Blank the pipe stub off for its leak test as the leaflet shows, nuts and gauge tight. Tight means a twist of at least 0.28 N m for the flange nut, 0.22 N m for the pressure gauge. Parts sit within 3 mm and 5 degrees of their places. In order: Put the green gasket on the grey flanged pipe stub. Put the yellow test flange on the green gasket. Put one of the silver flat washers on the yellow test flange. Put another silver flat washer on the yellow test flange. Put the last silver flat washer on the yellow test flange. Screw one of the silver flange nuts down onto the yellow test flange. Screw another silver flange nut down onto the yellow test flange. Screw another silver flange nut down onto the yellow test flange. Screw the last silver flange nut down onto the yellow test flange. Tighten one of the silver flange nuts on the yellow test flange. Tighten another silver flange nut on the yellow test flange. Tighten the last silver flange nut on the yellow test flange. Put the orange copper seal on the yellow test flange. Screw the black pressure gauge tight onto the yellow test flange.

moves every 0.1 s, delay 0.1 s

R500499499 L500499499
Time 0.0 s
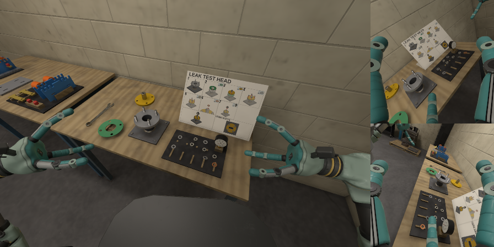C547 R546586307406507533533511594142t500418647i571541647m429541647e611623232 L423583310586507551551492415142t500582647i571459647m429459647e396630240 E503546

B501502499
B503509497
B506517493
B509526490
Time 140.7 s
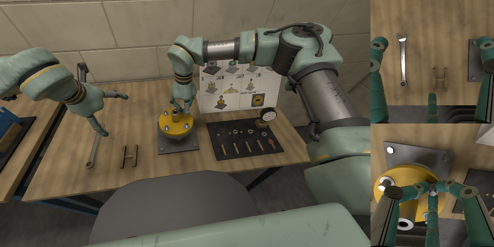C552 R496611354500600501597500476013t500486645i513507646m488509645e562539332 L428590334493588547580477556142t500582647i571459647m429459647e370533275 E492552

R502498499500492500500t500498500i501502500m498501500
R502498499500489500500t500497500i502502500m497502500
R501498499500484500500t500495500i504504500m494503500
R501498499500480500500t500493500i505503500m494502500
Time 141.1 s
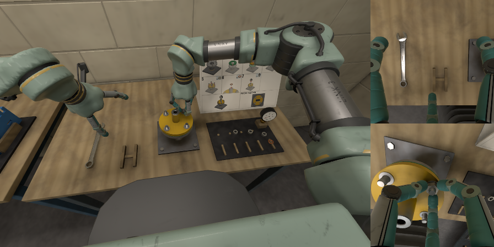C552 R496610354500600500599500488020t500482646i516509646m486510646e562538332 L428590334493588547580477556142t500582647i571459647m429459647e370533276 E492552

R501498499500478500500t500495500
R501499499500482500500
R501499499500489501500t500500501m498500501
hold
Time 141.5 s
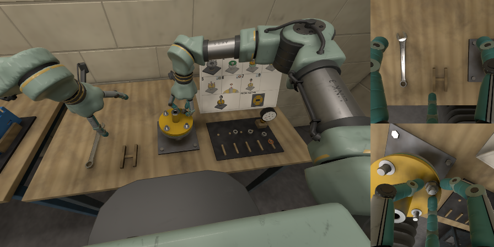C552 R496610354500600500599500513031t500476646i521512646m481512646e562537332 L428590334493588547580477556142t500582647i571459647m429459647e370533276 E492552

hold
R501498499500500500500
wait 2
Rt500506500i496498500m505498500
R500499499
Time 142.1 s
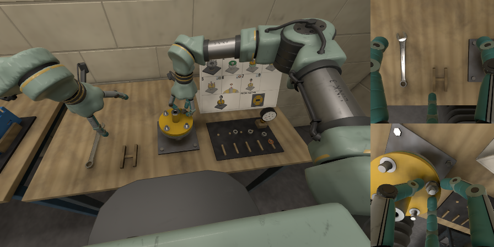C552 R496610354500600500599500515031t500477647i521512646m479512647e562537332 L428590334493588547580477556142t500582647i571459647m429459647e370533276 E492552

Rt500506500i496498500m505497500
Rt500506500i496498500m505497500
Rt500506500i496498500m505497500
R501499500t500501499i496498500m505497499
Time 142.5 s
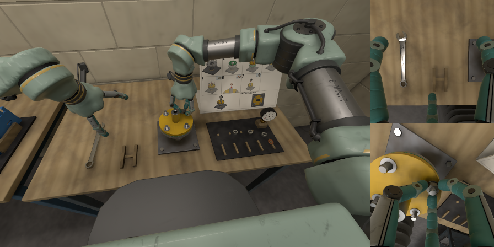C552 R496610354500600500599500515018t500484647i516509647m485509647e562537332 L428590334493588547580477556142t500582647i571459647m429459647e370533276 E492552

Rt500505497i496497498m505497497
Rt500516491i483490489m518489488
Rt500523488i476486483m526485482
hold
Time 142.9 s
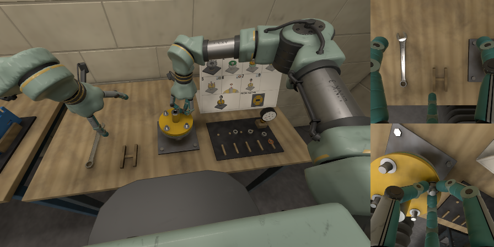C552 R496610354500600500599500515013t500487646i513508645m487507646e562537332 L428590334493588547580477556142t500582647i571459647m429459647e370533276 E492552

Rt500522487i476485483m527485481
R502498499t500524485i474483480m530484477
Rt500525484i472482478m531483475
Rt500527482i470481475m533482472
hold
Rm533482473
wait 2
R502498499500501500500
R502498499500504500500
R502499499500508500500
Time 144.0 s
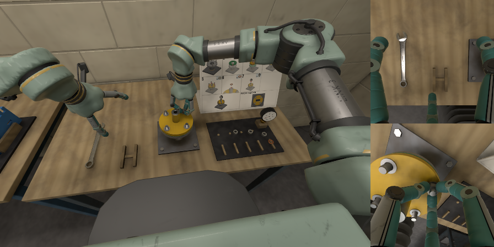C552 R496610354500600500599500514012t500487646i513508645m487507646e562537332 L428590334493588547580477556142t500582647i571459647m429459647e370533276 E492552

R502499499500512500500
R502499498500515500500
R502499498500516500500
R502499498500515500500
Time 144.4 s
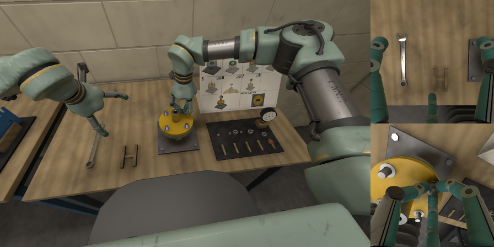C552 R496610354500600500600500499012t500487646i514506645m489508646e562538332 L428590334493588547580477556142t500582647i571459647m429459647e370533276 E492552

R501499499500512500500t500527483m530479474
R501499499500510500500
R501499499500509500500i466485475m528478475
R501499499500508500500
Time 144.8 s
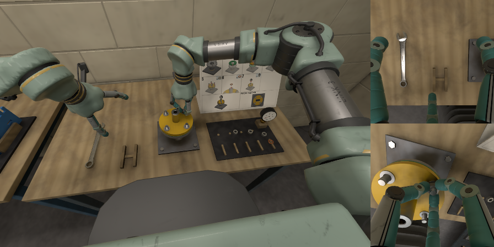C552 R496610354500600500599500484012t500487646i516505646m491509645e562538332 L428590334493588547580477556142t500582647i571459647m429459647e370533276 E492552

R501499499500507500500i465487475m527477475
R502499499500507500500
R502499499500507500500i464488474m526476475
R502499499500507500500
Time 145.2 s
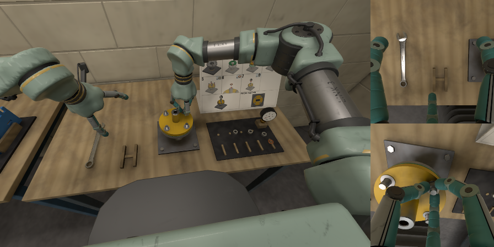C552 R496610354500600501597500475012t500487646i516504646m492510645e562539332 L428590334493588547580477556142t500582647i571459647m429459647e370533276 E492552

R502499499499506500500i463490474m525474475
R502499499499506500500
Rt501527483m524473475
R502499499500504500500t501527483i462491474m523473475
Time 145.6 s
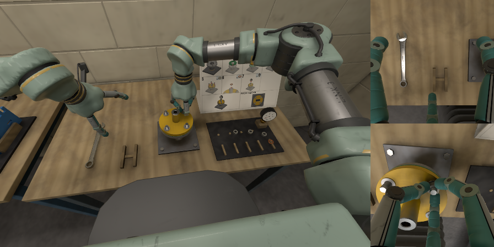C552 R496610354500600500595500468013t500487646i517503646m492510645e562539332 L428590334493588547580477556142t500582647i571459647m429459647e370533276 E492552

hold
R502499499500503501500t501527483i462493474m523472475
R502499500500503501500
R502499500500503500500t501527483i461493473m522470475
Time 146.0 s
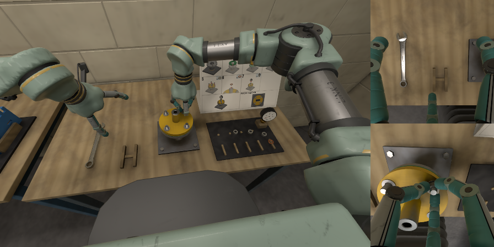C552 R496611354500600500594500465013t500487646i517504646m492510645e563539332 L428590334493588547580477556142t500582647i571459647m429459647e370533276 E492552

R502499499500503500500t501527483i461494473m522470474
R502499499500503500500t501527483
R502499499499503500500t502527483i460495473m522469474
R502499500499503500500t502527483m521469474
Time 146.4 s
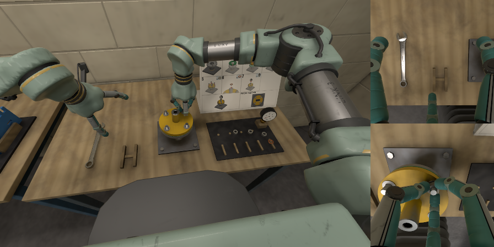C552 R496611354500600501593501463013t500487646i517504646m492510645e562539332 L428590334493588547580477556142t500582647i571459647m429459647e370533276 E492552

R502499499500503500500t502527483m521468474
R502499499500503500500t502527483i460496473
R502499499500504500500t502527483m521467474
Rt502527482i459497472m521467473
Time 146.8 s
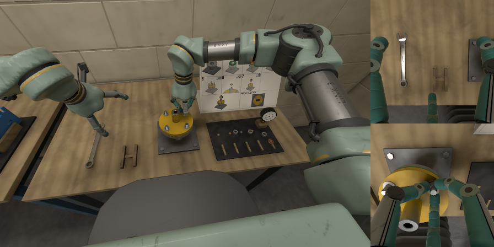C552 R496611354500600500592500461013t500487646i516504646m492510645e562539332 L428590334493588547580477556142t500582647i571459647m429459647e370533276 E492552

R501499499500500500500t502527483m520466473
Rt502527483i459498472
Rt503527483m520465473
Rt503527483i458498472
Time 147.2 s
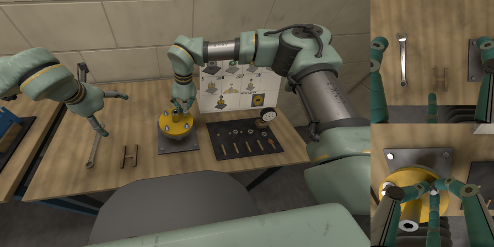C552 R496611354500600500592500462012t500487646i516504646m491510645e562539332 L428590334493588547580477556142t500582647i571459647m429459647e370533276 E492552

Rt503527483
R501499499500501500500t502523486i462495474m522470475
R501499499500499500500t501510495i482498492m509485492
R501499499500496500500t500499500i500500501m500501500
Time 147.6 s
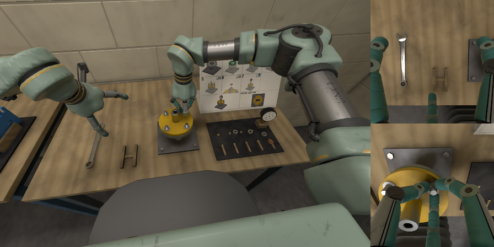C552 R496611354500600500593500462013t500487646i516504646m491510645e562539332 L428590334493588547580477556142t500582647i571459647m429459647e370533276 E492552

R502498500500493500500t500498500i501501500m498501500
R503498501500491500500t500497500i502502500m497501500
R503498501500493500500t500497499i503503499m497501499
R502498500t500492500i505506500m492502500
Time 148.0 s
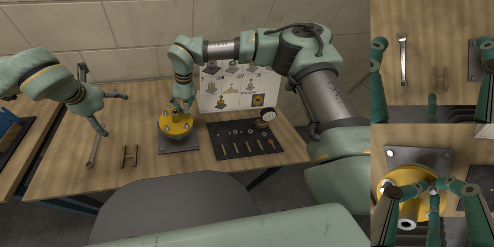C552 R496610354500600500596500471019t500483647i518505646m488512646e562539332 L428590334493588547580477556142t500582647i571459647m429459647e370533276 E492552

Rt500492500i502505501m491501501
Rt500495500i500504501m493500501
Rt500499500
Ri500501500
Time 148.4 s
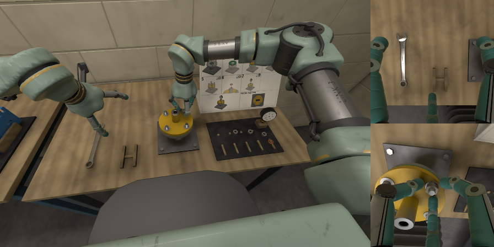C552 R496610354500600500596500472032t500475646i521510647m481512646e562538332 L428590334493588547580477556142t500582647i571459647m429459647e370533276 E492552

Ri500501500
R501495499
R502486499
R508479498502500500500
R522479495505501500500
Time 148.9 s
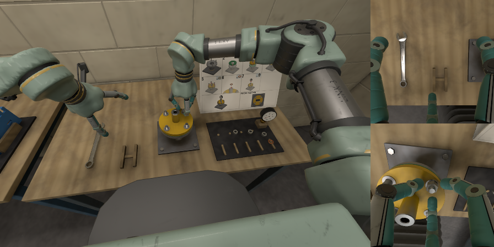C552 R497606354500600500596500472032t500476646i521512647m480512646e563536332 L428590334493588547580477556142t500582647i571459647m429459647e370533275 E492552

R538487492509502500500
R551496490511502500500
R556504490512502500500
R556512490512503500500
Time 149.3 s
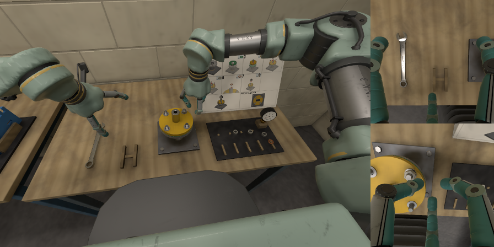C552 R512604352500599513595504470032t500476646i521512647m480512646e580533327 L428590334493588547580477556142t500582647i571459647m429459647e370533276 E492552

R554518490512503500500
R552522490512503500500
R552523490512502499500
R552524490512502499500
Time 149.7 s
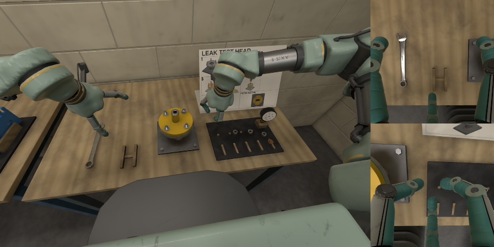C552 R532612350500596528594509468032t500476646i521512647m480512646e598537319 L428590334493588547580477556142t500582647i571459647m429459647e369533276 E492552

R551523490512502499500
R548522490511503500500
R543519492510502500500
R535516493508502500500
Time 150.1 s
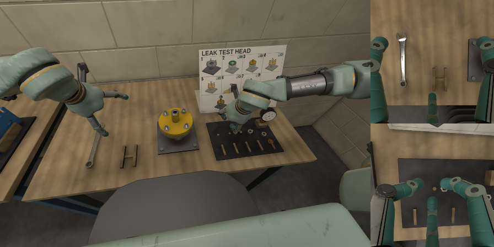C552 R549620347502591542593514467032t500476646i521512647m480512646e614545309 L428590334493588547580477556142t500582647i571459647m429459647e369533276 E492552

R524511495506501500500
R512506496
hold
R500499499
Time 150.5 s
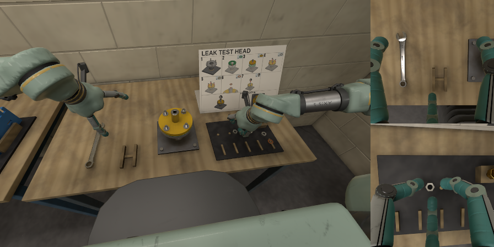C552 R556623346502589546593516467032t500476646i521512647m480512646e619548304 L428590334493588547580477556142t500582647i571459647m429459647e369533276 E492552

hold
hold
R500498499
hold
R499498499
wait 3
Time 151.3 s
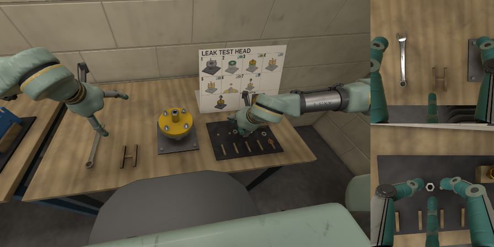C552 R556623346502589546593515467032t500476646i521512647m480512646e619548303 L428590334493588547580477556142t500582647i571459647m429459647e369533276 E492552

R500501500496500500500
R500505500491500500500
R500508501486500500500
R500510501483500501500
R500511501482500501500
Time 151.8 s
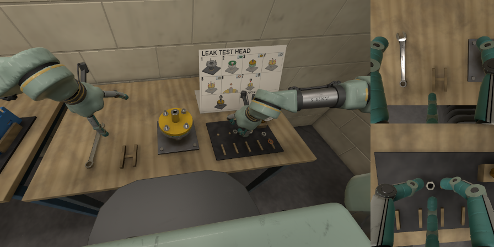C552 R556625346502593538593512465032t500476646i521512647m480512646e618547305 L428590334493588547580477556142t500582647i571459647m429459647e369533276 E492552

R500511501481500501500
R500511501481500501500
R500511501482500501500
R499512501486500501500
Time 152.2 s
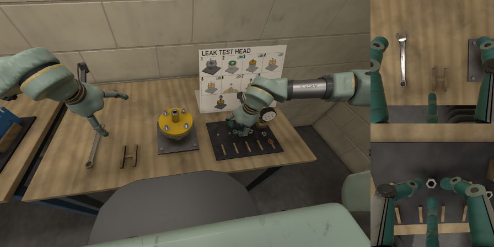C552 R556630346501599512593504463032t500476646i521512647m480512646e613548309 L428590334493588547580477556142t500582647i571459647m429459647e369533276 E492552

R499513500491500501500e489504510
R500512499495500501500
R501511499498500500500
R500506499
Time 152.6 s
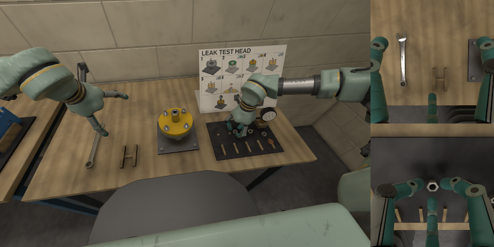C552 R556635346500600500593500463032t500476646i521512647m480512646e611549312 L428590334493588547580477556142t500582647i571459647m429459647e369533276 E492552

hold
hold
hold
Rt500505500i495498500m504497500
hold
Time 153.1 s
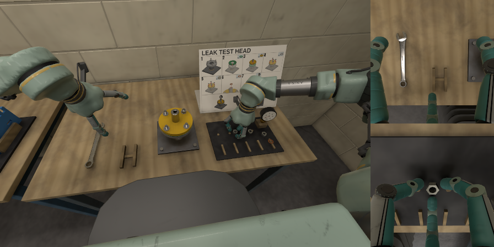C552 R555636346500600500593500463032t500476646i521512647m480512646e610549312 L428590334493588547580477556142t500582647i571459647m429459647e369533276 E492552

Rt500505500i495497500m504497500
Rt500505500i495497500m504498500
Rt500505500i496497500m504498500
Rt500505500i495497500m504498500
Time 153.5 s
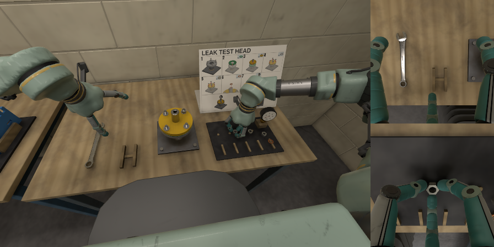C552 R555636346500600500593500463019t500483646i515509647m484509647e610549312 L428590334493588547580477556142t500582647i571459647m429459647e369533276 E492552

Rt500499500i499499500m505497500
Rt500503498i495497497m505497497
Rt500508496i489494494m510494494
Rt500512494i485492491m513493492
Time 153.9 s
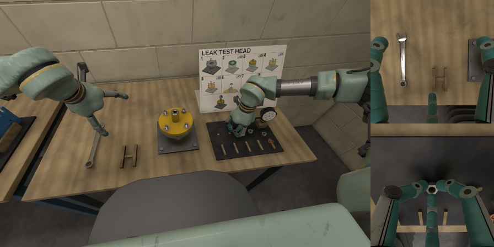C552 R555636346500600500593500463015t500484646i513507647m487507646e610549312 L428590334493588547580477556142t500582647i571459647m429459647e369533276 E492552

hold
hold
hold
hold
R500491499
